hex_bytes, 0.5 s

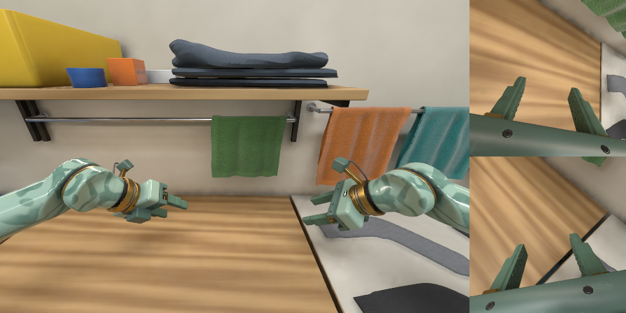R 201 322 380, -48 69 55, 55 -25 79, 60. L -161 320 383, 48 70 53, 86 -49 -12, 59. Base. Head 0 24. Camera 462, 0 41 91, 100 0 0

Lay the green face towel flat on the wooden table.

8CD99D9107EB99E97D7589B985B95A6A98CEBC8759800800800800800
